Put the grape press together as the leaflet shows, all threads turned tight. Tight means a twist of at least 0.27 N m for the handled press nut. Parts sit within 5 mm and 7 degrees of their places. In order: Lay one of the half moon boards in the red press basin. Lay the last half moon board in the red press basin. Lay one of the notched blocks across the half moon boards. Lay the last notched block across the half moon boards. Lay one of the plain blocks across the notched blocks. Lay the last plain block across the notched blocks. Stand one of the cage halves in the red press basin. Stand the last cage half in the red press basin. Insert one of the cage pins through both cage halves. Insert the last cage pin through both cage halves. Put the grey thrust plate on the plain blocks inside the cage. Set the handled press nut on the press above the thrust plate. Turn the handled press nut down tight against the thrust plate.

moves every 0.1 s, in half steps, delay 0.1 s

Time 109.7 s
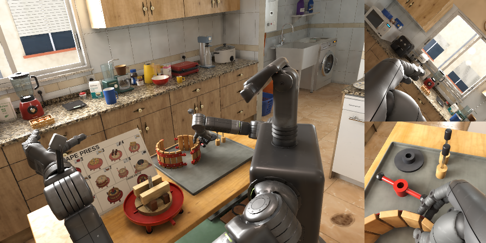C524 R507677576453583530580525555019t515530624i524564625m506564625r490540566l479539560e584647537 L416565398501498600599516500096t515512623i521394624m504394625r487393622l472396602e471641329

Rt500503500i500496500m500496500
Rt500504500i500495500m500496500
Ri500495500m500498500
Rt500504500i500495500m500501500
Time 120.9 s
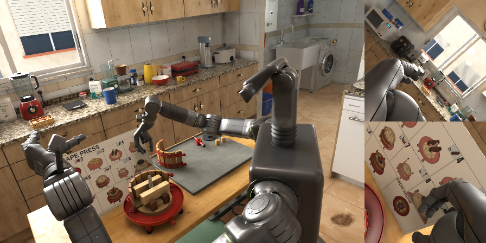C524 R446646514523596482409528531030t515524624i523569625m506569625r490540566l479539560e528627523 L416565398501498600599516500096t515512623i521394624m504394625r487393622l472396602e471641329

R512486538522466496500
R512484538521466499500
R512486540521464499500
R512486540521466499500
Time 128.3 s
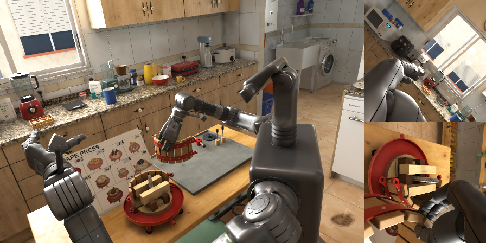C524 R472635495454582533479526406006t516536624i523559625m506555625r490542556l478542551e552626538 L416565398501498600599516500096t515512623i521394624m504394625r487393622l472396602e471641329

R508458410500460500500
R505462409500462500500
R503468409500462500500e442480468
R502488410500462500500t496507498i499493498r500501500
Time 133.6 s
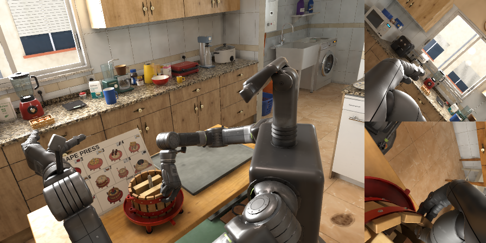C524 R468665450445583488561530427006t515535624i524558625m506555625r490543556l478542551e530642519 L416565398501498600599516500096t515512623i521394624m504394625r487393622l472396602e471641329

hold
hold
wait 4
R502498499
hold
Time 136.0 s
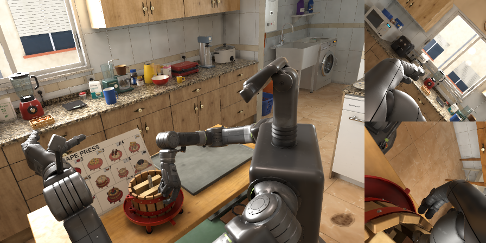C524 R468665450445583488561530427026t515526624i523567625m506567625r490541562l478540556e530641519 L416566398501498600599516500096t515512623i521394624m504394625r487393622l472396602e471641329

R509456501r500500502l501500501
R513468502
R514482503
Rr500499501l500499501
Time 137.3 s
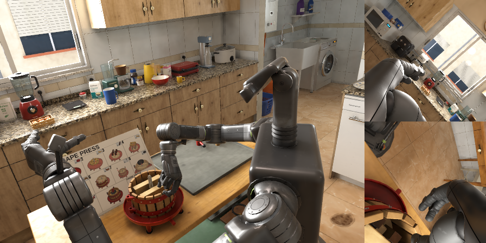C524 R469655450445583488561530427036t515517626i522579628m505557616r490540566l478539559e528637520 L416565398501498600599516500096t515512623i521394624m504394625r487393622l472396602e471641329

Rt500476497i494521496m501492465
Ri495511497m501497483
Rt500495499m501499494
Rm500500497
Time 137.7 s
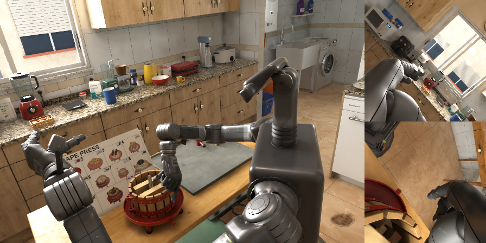C524 R469655450445583488561530427070t515489623i516606624m506543577r490540566l478539559e528637520 L416565398501498600599516500096t515512623i521394624m504394625r487393622l472396602e471641329

R503496503500502500500t500503501i500498501
R508488510499508498500t500509502i500492502
R512478521501518496500t500513501i500489501
R519470534502530493500t500512500i500488501
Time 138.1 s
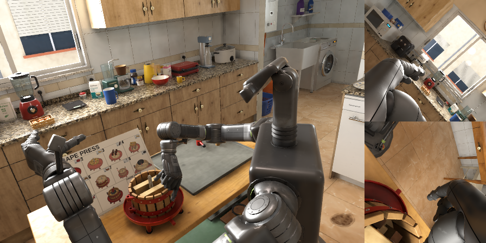C524 R470654451445583490558529424063t515494625i515600625m506543575r490540566l478539559e529637521 L416566398501498600599516500096t515512623i521394624m504394625r487393622l472396602e471641329

R524464542504540492500t500509500i500489500e522472530
R530472553502550489500t500510500i500488500e532474535
R533484562502558487500t500513500i500489500e544480539
R533496569499562485500i500489500
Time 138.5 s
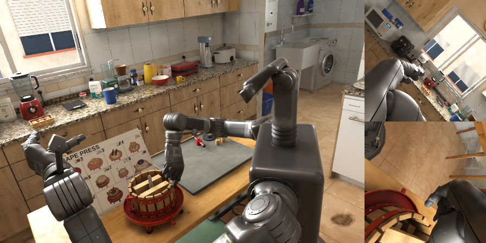C524 R475649461451587508535528410042t515507625i515585626m506543575r490540566l478539559e533632526 L416565398501498600599516500096t515512623i521394624m504394625r487393622l472396602e471641329

R533500569498564484500t500509500i500488500
R533502569496564484500t500509500i500488500
R531502569495564485500t500509500i500494500
R531504569493562486500t501499500
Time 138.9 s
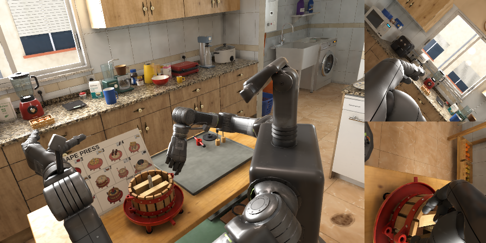C524 R481649474466591524500525403025t515518625i515573626m506543574r490540566l478539559e544630534 L416565398501498600599516500096t515512623i521394624m504394625r487393622l472396602e471641329

R532504571493562486500t501504499i501493499m500500499r500500499l500500499
R533504573491564488500t500502500i499498500m500501500r500500501l501500500
R533504573491564488500i500498499m500501500r499500500
R533504573490564489500t500507499i500495499m500500499r500500499l500500499
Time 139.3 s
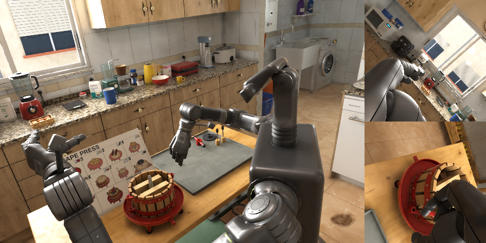C524 R489650491490595529455521413017t515523624i515567625m506544574r490540566l479539559e557629540 L416565398501498600599516500096t515512623i521394624m504394625r487393622l472396602e471641329

R533502573488564491500t500501500i500499500m500499500r500501500l500500501
R533502573487562494500i499502501r500500501
R535504574485562495500m500500501r500500501l500500501
R535504574485564495500t500499500
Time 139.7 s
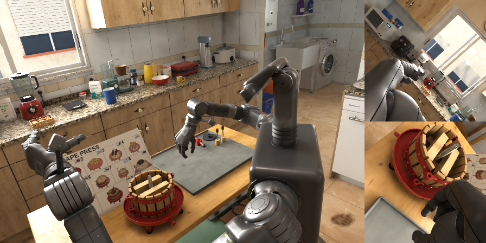C524 R495652506507598521423518439015t515526624i515567626m506543574r490540566l479539560e572626544 L416565398501498600599516500096t515512623i521394624m504394625r487393622l472396602e471641329

R533504575486564497500
R533504575487562498500
R536504576485562501500
R537502574486562503500
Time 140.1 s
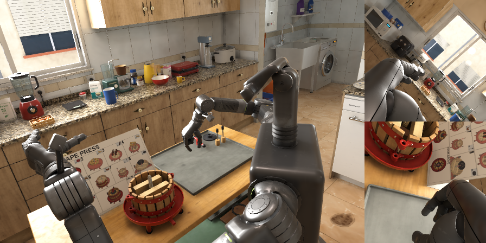C524 R502653519515599507405516473016t515525624i515568626m506543574r490540566l478539560e589621545 L416565398501498600599516500096t515512623i521394624m504394625r487393622l472396602e471641329

R537504574487564505500
R537504574487564505500
R537504574486564507500
R537504574488562509500
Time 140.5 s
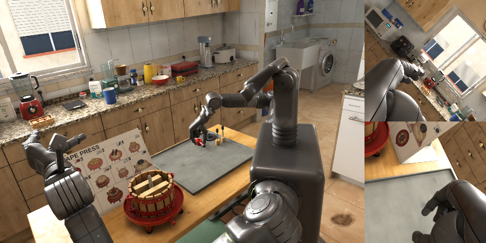C524 R510654536511599488403513521016t515525624i515568626m506543574r490540566l478539560e604612542 L417565398501498600599516500096t515512623i521394624m504394625r487393622l472396602e471641329

R539506573489564510500
R538506571491562512500e549462476
R541506572491564512500e541468477
R539506573492564513500
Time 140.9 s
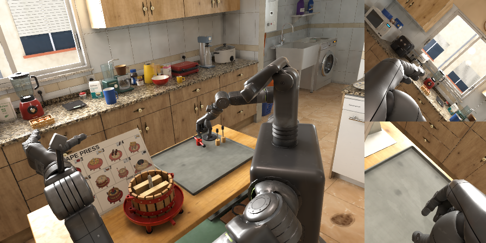C524 R517655551496598479420509560016t515525624i515568626m506543574r490540566l478539560e616602538 L417565398501498600599516500096t515512623i521394624m504394625r487393622l472396602e471641329

R540508571494564513500
R537506567497562514500
R538506569497564514500
R538508569499564515500
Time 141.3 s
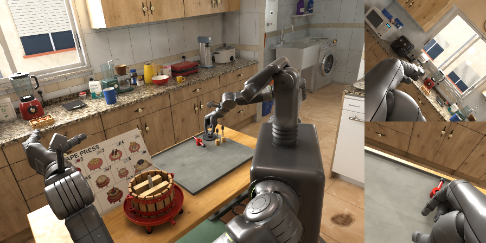C524 R524657566477595481454507588016t515525624i515568626m506543574r490540566l478539560e622597534 L417565398501498600599516500096t515512623i521394624m504394625r487393622l472396602e471641329

R540508569501566515500
R536506566501564515500
R536506564503562514500
R534508564505562515500
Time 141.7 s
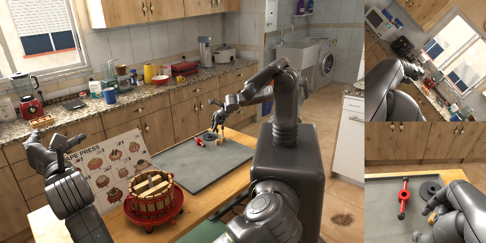C524 R531659581461592495497504600016t515525624i515568626m506543574r490540566l478539560e624595532 L417565398501498600599516500096t515512623i521394624m504394625r487393622l472396602e471641329

R532510561507560512500
R528514554506554511500
R522518543507544508500
R515514531506532506500
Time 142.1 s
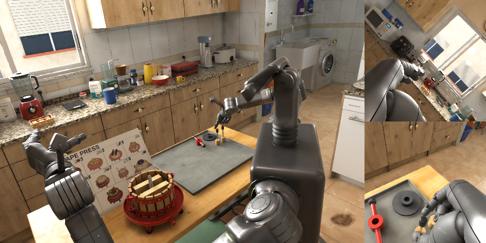C524 R538662594455588516536502593016t515525624i515568626m506543574r490540566l478539560e621598534 L417565398501498600599516500096t515512623i521394624m504394625r487393622l472396602e471641329

R511510519503522503500
hold
R502500499500504500500
R499498498
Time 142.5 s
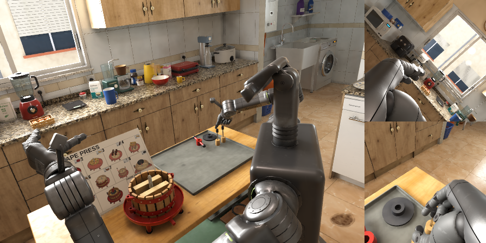C524 R540664598456587523548501588016t515525624i515568626m506543574r490540566l478539560e619600536 L417565398501499600599516500096t515512623i521394624m504394625r487393622l472396602e471641329

hold
R499500498
R499506496502498499500
R496516495
R496524495
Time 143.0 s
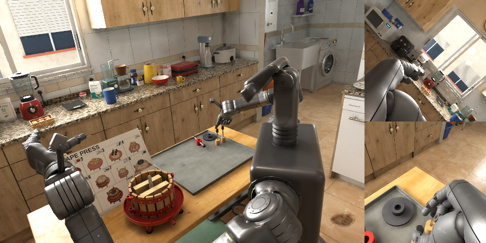C524 R539664598456587524548500588016t515525624i515568626m506543574r490540566l478539560e619601536 L417565398501498600599516500096t515512623i521394624m504394625r487393622l472396602e471641329

R497528497
R499524498
R499516498
hold
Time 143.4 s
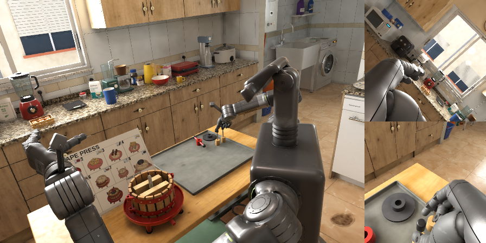C524 R539670598456587524547500588016t515525624i515568626m506543574r490540566l478539560e617602537 L417565398501498600599516500096t515512623i521394624m504394625r487393622l472396602e471641329

R499500498
hold
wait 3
R496496495
hold
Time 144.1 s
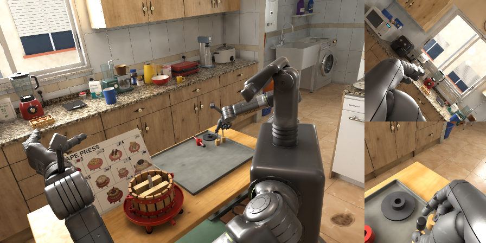C524 R539671597456587524547500588016t515525624i515568626m506543574r490540566l478539560e617602537 L417565398501498600599516500096t515512623i521394624m504394625r487393622l472396602e471641329

hold
hold
Rt500503500i500495500
Rt500505500i500493500
hold
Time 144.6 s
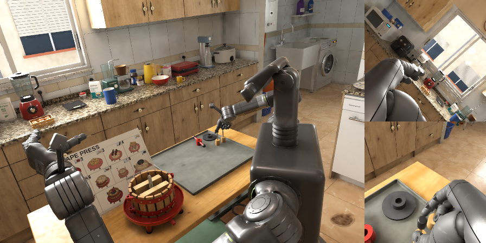C524 R538671597456587524547500588015t515525624i515568626m506543574r490540566l478539560e617603537 L417565398501498600599516500096t515512623i521394624m504394625r487393622l472396602e471641329

Rt500504500i501493499
Rt500504500i501493500
Rt500504500i501494500
Rt500501500i500499500
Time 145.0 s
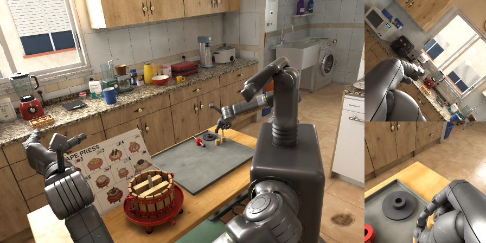C524 R539671597456587524547500588006t515531625i516559626m506543574r490540566l478539560e617603537 L417565398501498600599516500096t515512623i521394624m504394625r487393622l472396602e471641329

Rt500505498i501495497m500500499r500500499l501500499
Rt501510497i502491496m500500497r500500497l501500497
Rt501512497i502489496
R499496498t501511497m500500497r500500497l501500497
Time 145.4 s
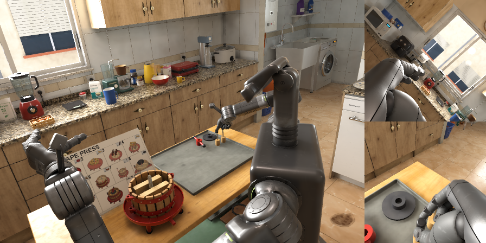C524 R539671597456587524547500588004t515531624i516558625m506544573r490540564l479539558e617603537 L417565398501498600599516500096t515512623i521394624m504394625r487393622l472396602e471641329

R499486498m500500497r500500497l501500497
R499472498m500500497r500500497
R501452497m500500497r500500497l500500498
R499434496i501489496m500500497r500500497l500500498
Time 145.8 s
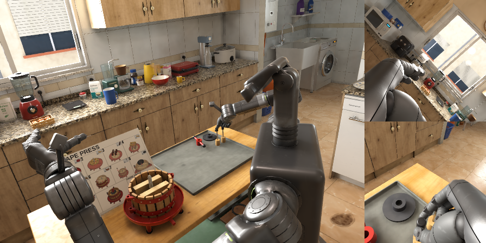C524 R539668597456587524547500588004t515532624i516558625m506544569r490540561l479539555e617602537 L417565398501498600599516500096t515512623i521394624m504394625r487393622l472396602e471641329

R490416484500498500500
R478414468500492500500m500500497r500501497l500501498
R457432441500486500500
R442454421502482499500m500500497
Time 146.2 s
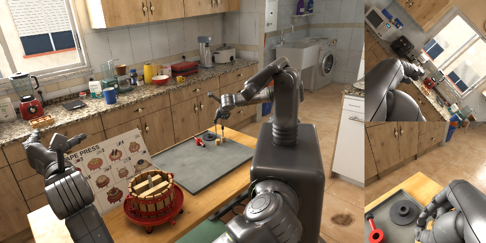C524 R536652593455587522544500590004t515532624i516558625m506544566r490540558l479540552e620599535 L417565398501498600599516500096t515512623i521394624m504394625r487393622l472396602e471641329

R431470408500480500500
R429472409500478500500m500501498r499501499l500501499
R431474408500478500500
R431474408500478500500
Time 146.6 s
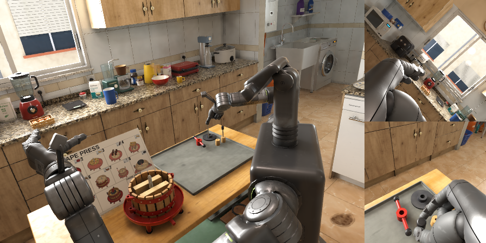C524 R522645574453587516531499595004t515532624i516558625m506544563r490541557l478541551e617602537 L417565398501498600599516500096t515512623i521394624m504394625r487393622l472396602e471641329

R430474406500478500500r500502499l500501500
R431474408500478500500
R430474406500478500500
R431476408498480501500e414544520
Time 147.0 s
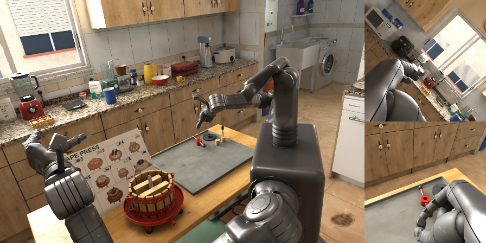C524 R508640555451587509516499599004t515532624i516558625m506545563r490543556l478542551e605611542 L417565398501498600599516500096t515512623i521394624m504394625r487393622l472396602e471641329

R430474406498478501500
R431474408500478500500
R433476409500478500500
R433474407500478500500
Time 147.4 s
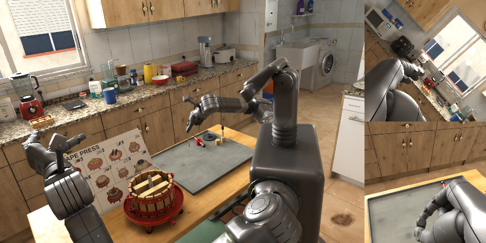C524 R496636538450587502503500600004t515532624i516558625m506545563r490543556l478542551e586620545 L416565398501498600599516500096t515512623i521394624m504394625r487393622l472396602e471641329

R433474407500480500500e390512489
R433476407500480500500e396488484
R432474405500478500500e407464483
R433474409498478501500e419446480
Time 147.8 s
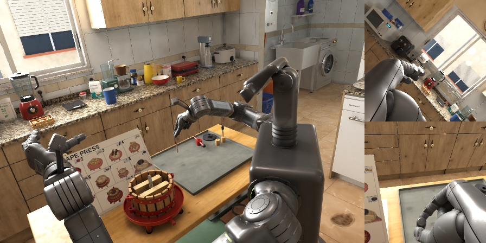C524 R482631519451587495488499599004t515532624i516558625m506545563r490543556l478542551e563622543 L416565398501498600599516500096t515512623i521394624m504394625r487393622l472396602e471641329

R433474409498478501500e424438477
R433474409501478502500e426436471
R433476409501478502500e423454462
R433478409498478501500e422472456
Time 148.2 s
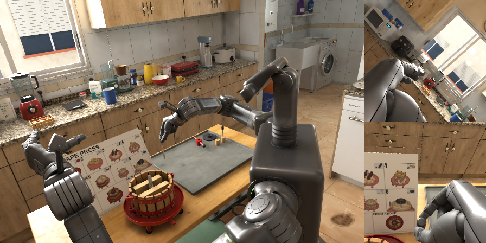C524 R466626497452587487471499596004t515532624i516558625m506545563r490543556l478542551e546610538 L416566398501498600599516500096t515512623i521394624m504394625r487393622l472396602e471641329

R433482407498478501500e422482449
R432484405500478500500
R433492407500478500500
R433500407499478503500
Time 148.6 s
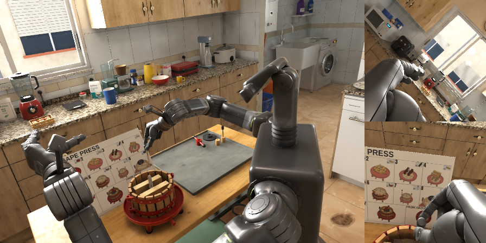C524 R451623478456587479457500590004t515532624i516558625m506545563r490543556l478542551e530605527 L416565398501498600599516500096t515512623i521394624m504394625r487393622l472396602e471641329

R436512410499480503500e440504439
R438520416501480502500e446502439
R447528430500482500500e458510449
R459534445498486501500e468516458
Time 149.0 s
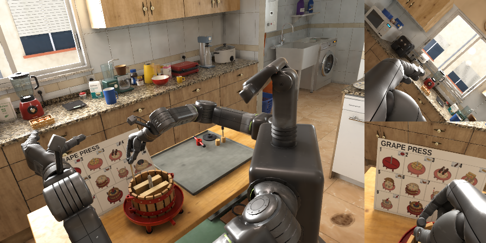C524 R439625461459587474446500584004t515532624i516558625m506545563r490543556l478542551e518605515 L416566398501498600599516500096t515512623i521394624m504394625r487393622l472396602e471641329

R477534466499492503500
R489528483499496503500
R498516494
hold
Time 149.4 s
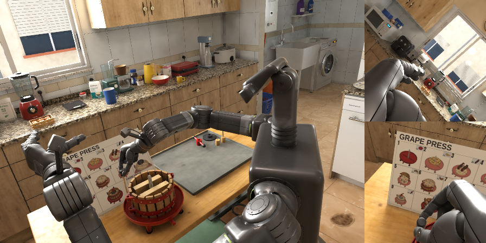C524 R433632452460587470440500580004t515532624i516558625m506545563r490543556l478542551e513609509 L416566398501498600599516500096t515512623i521394624m504394625r487393622l472396602e471641329

hold
hold
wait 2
R506496504
hold
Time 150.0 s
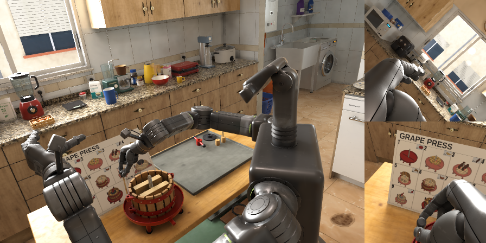C524 R433633452460587470440500580004t515532624i516558625m506545563r490543556l478542551e513609509 L416565398501498600599516500096t515512623i521394624m504394625r487393622l472396602e471641329

R506498504
hold
hold
R501500502
R501502502497500499500
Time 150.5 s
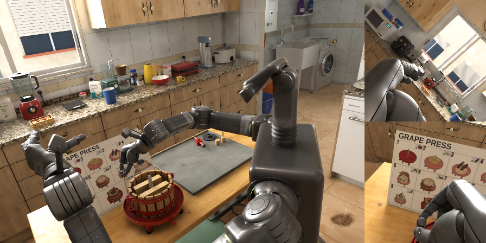C524 R433633452460587470440500580004t515532624i516558625m506545563r490543556l478542551e514609509 L416565398501498600599516500096t515512623i521394624m504394625r487393622l472396602e471641329

R501506502497500497500
R501508504495500498500
R501512502
R501514504497500499500
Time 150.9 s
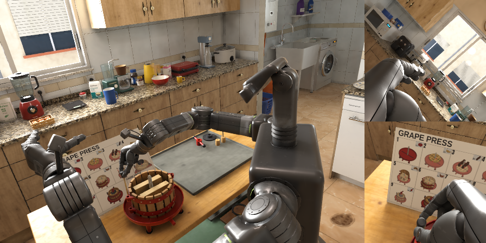C524 R433634453461587469440502580004t515532624i516558625m506545563r490543556l478542551e514610509 L416565398501498600599516500096t515512623i521394624m504394625r487393622l472396602e471641329

R503514501
R503514501
R504512501
R503510501
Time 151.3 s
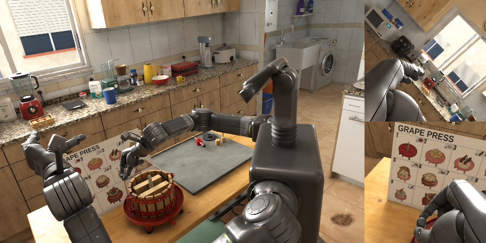C524 R433638453462587467440504580004t515532624i516558625m506545563r490543556l478542551e514613510 L416565398501498600599516500096t515512623i521394624m504394625r487393622l472396602e471641329

R503506501
hold
hold
hold
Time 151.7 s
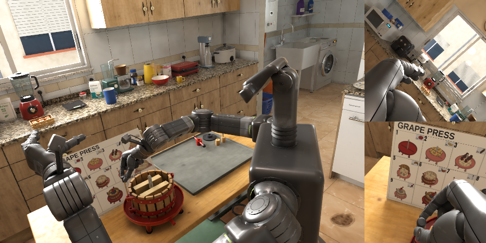C524 R433640453462587467440504580004t515532624i516558625m506545563r490543556l478542551e514614510 L416565398501498600599516500096t515512623i521394624m504394625r487393622l472396602e471641329

R503502501
R503510501499500498500
R503518501
R503520501
R504524501
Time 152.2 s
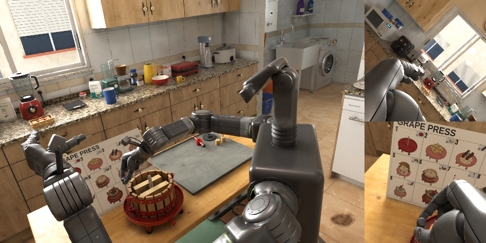C524 R433643453463587467440504580004t515532624i516558625m506545563r490543556l478542551e514615510 L416565398501498600599516500096t515512623i521394624m504394625r487393622l472396602e471641329

R505528502e503512503
R503530503e503512503
R501530502e503512501
R503530501
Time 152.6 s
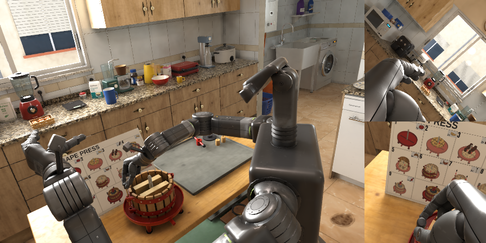C524 R433648453463587467440504580004t515532624i516558625m506545563r490543556l478542551e514617510 L416565398501498600599516500096t515512623i521394624m504394625r487393622l472396602e471641329

R503528501
R503524501
R503522501
R503518501
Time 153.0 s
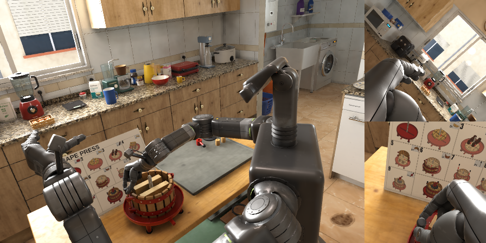C524 R433655453463587467440504580004t515532624i516558625m506545563r490543556l478542551e515621510 L416565398501498600599516500096t515512623i521394624m504394625r487393622l472396602e471641329

R503514501
R503512501
R503510501
hold
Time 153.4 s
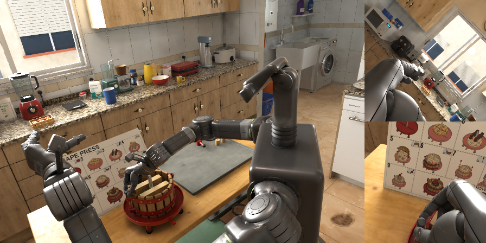C524 R433658453463587467440504580004t515532624i516558625m506545563r490543556l478542551e515623510 L416565398501498600599516500096t515512623i521394624m504394625r487393622l472396602e471641329

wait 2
Rt501506499i501495499
Rt500499500i500499500
Ri500501500
Rt500498500i500501500
Rt500498500i500502500
